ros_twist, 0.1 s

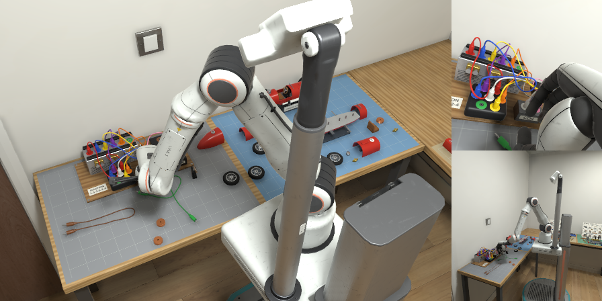R 532 257 80, 28 7 -96, 86 -47 21, 9, tips 25 45 155, 25 89 157, 9 62 106, -14 57 94, -30 56 85. Base. Camera -463 567 1269, 58 -36 -73, -54 -84 -1

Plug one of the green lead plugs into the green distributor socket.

twist: {linear: {x: -0.069, y: -0.051, z: -0.101}, angular: {x: 0.74, y: 0.19, z: -0.69}}
gripper: {position: 0.009}
thumb: {thumb_x: 0.000, thumb_y: 0.000, thumb_z: 0.000}
index: {index_x: 0.000, index_y: 0.000, index_z: 0.000}
middle: {middle_x: 0.000, middle_y: 0.000, middle_z: 0.000}
ring: {ring_x: 0.000, ring_y: 0.000, ring_z: 0.000}
little: {little_x: 0.000, little_y: 0.000, little_z: 0.000}
cmd_vel: {linear: {x: 0.000, y: 0.000}, angular: {z: 0.00}}
